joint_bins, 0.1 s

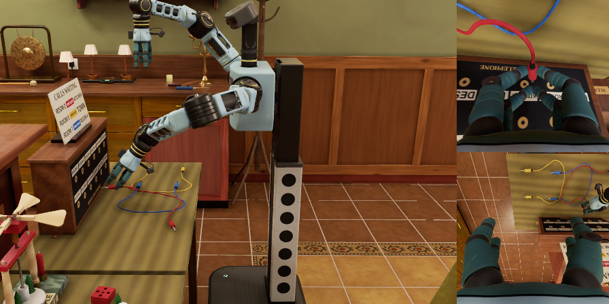R joints 144 7 -121 60 145 -102 -47, 471 -54 479, 0 0 -100, 0 100 0, 112, tips 19 -66 131, 19 66 131, -19 66 131, -19 -66 131. L joints 99 63 -124 115 40 -52 -8, 543 287 102, 61 7 -79, -11 99 1, 9, tips 18 12 130, 19 -13 131, -19 -5 130, -19 5 130. Torso joints 714. Base. Camera 165 1859 749, -2 -95 -32, -100 2 1

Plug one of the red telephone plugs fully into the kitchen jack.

128 127 128 124 128 125 127 255 128 128 128 128 128 128 128 128 128 128 128 128 132 124 126 122 135 131 122 0 128 128 128 128 128 128 128 128 128 128 128 128 124 128 128 128
